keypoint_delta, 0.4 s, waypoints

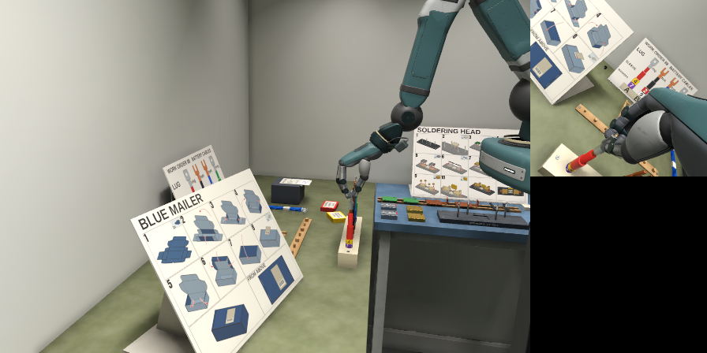R 226 327 1117, -5 100 -1, -97 -5 24, 0, tips 15 40 124, 24 54 125, 7 53 125. Base. Camera 1339, 0 25 97, 100 0 0

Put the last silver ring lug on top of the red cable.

R500506501500499500500499500t500505498i499499499m500497498 B500500500
